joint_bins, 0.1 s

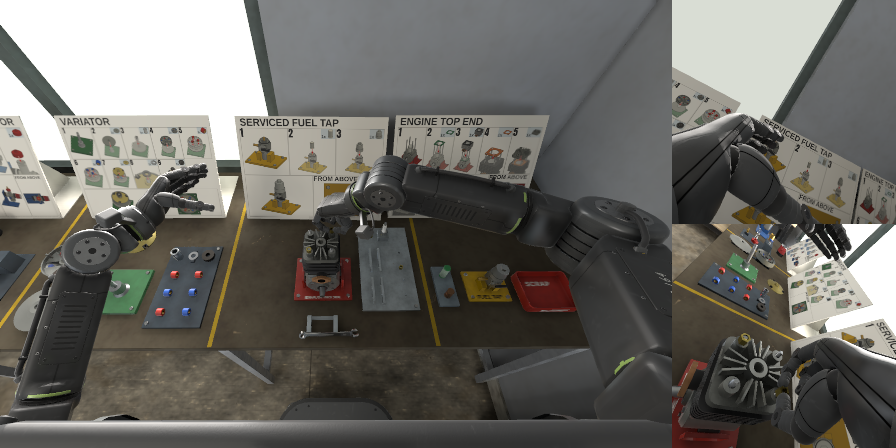R joints 69 33 -84 105 67 -52 7, 478 8 186, 0 0 -100, 42 91 0, 0, tips 12 32 91, 18 49 92, 6 37 59, -8 34 53, -17 34 48. L joints -7 34 14 116 85 -37 31, 504 256 299, 38 -90 -22, -92 -35 -17, 81, tips 13 10 103, 18 -89 104, 3 -89 105, -11 -90 102, -24 -88 86. Torso joints 814. Base. Head 0 53. Camera 128 1 676, 60 0 -80, 0 -100 0

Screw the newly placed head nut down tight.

128 128 128 128 128 128 128 0 128 128 128 128 128 128 128 128 128 128 128 128 128 128 128 128 128 128 128 128 128 128 255 128 128 128 128 128 128 128 128 128 128 128 128 128 128 128 128 128 128 128 128 128
